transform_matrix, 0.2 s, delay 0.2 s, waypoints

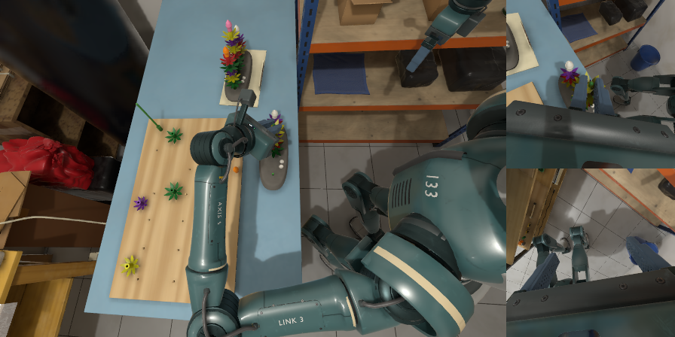R 307 -282 200, 0 0 -100, 0 -100 0, 110. L 436 138 191, 5 -77 -64, -100 -7 0, 12. Base. Camera 234 335 681, 30 -17 -94, -68 -73 -9
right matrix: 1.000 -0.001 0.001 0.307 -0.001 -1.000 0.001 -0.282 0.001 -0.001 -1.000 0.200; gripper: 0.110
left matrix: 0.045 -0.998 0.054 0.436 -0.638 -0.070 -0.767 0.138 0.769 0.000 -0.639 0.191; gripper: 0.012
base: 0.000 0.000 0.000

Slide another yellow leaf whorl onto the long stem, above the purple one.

right matrix: 1.000 -0.001 0.001 0.307 -0.001 -1.000 0.001 -0.282 0.001 -0.001 -1.000 0.201
left matrix: 0.051 -0.997 0.052 0.436 -0.645 -0.073 -0.761 0.138 0.762 0.005 -0.647 0.189; gripper: 0.030
